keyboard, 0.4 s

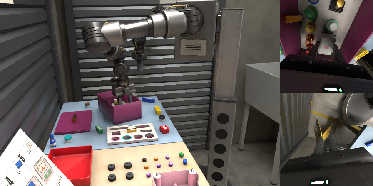R -9 421 1697, 0 100 0, 63 0 -78, 19. L -86 493 1183, 5 100 -1, 87 -4 48, 45. Base. Camera 553, -1 33 94, 100 2 0

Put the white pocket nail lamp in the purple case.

L> d3 f4 s1 j2 x8
